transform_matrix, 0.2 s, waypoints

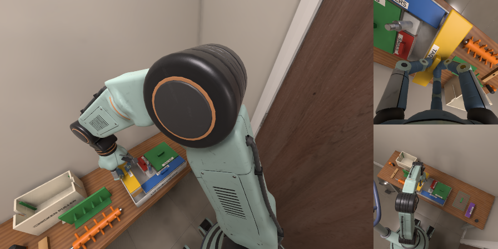R 416 134 143, 1 -3 -100, 3 100 -2, 6, tips 0 -15 144, 5 7 142, -5 7 141. Base. Head -45 40. Camera 34 150 635, 53 -54 -65, -71 -70 0
matrix: -0.999 0.030 0.012 0.416 0.029 0.999 -0.025 0.134 -0.013 -0.025 -1.000 0.143; gripper: 0.006; thumb: 0.000 -0.015 0.144; index: 0.005 0.007 0.142; middle: -0.005 0.007 0.141
base: 0.000 0.000 0.000
head: -0.793 0.704

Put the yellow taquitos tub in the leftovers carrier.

matrix: -0.999 0.030 0.014 0.416 0.030 0.999 -0.025 0.134 -0.015 -0.025 -1.000 0.129; gripper: 0.008; thumb: 0.000 0.007 0.131; index: -0.013 -0.007 0.126; middle: 0.012 -0.007 0.127
